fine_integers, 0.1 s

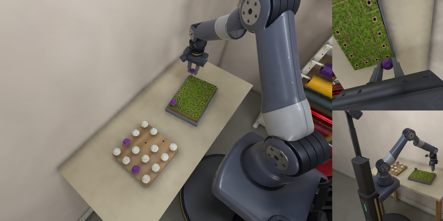R 530 -251 101, 1 0 -100, 99 14 1, 28. Base. Camera 228 332 770, 33 -40 -86, -78 -63 -1
52994,-25123,10077,20627,23660,76,2807,0,0,0

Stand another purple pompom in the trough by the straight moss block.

52946,-25077,9708,20627,23660,75,1902,2,-4,2
